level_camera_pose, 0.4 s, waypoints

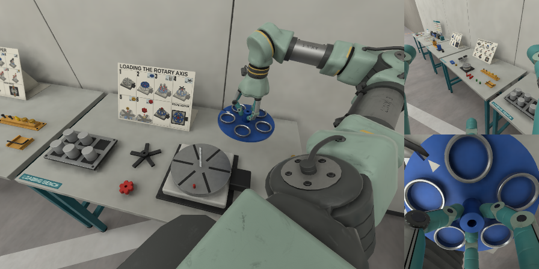R 162 407 498, -1 100 0, 95 1 -31, 23, tips 0 -20 146, 17 10 147, -16 9 146. L -556 39 -54, -64 7 76, 67 -42 61, 142, tips 0 82 147, 71 -41 147, -71 -41 147. Base. Head -46 46. Camera 674, 0 72 69, 100 0 0
R541602374499600500595501469023t500500500i500500500m500500500 L361510236436507576567458561142t500500500i500500500m500500500 B500500500 E500500

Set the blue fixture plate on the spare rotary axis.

R526602366498600500593502536008t500521489i472480478m523490487 L361510236436507576567457561142 E501500
